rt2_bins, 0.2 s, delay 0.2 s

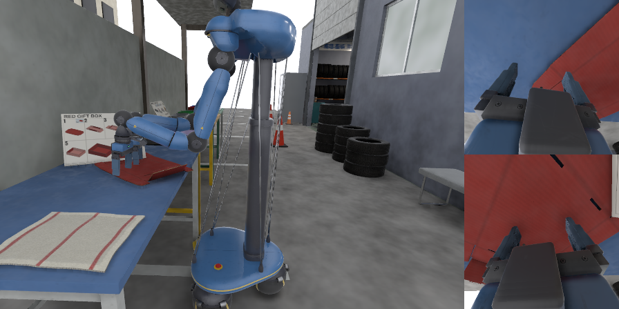R 541 16 840, 1 0 -100, 18 -98 0, 94. L 508 273 872, 11 0 -99, -7 -100 -1, 94. Base. Camera 9 1308 1232, 1 -97 -26, -100 -2 3

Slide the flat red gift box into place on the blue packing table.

0 118 125 128 128 128 109 0 145 113 125 129 135 118 1 128 128 128
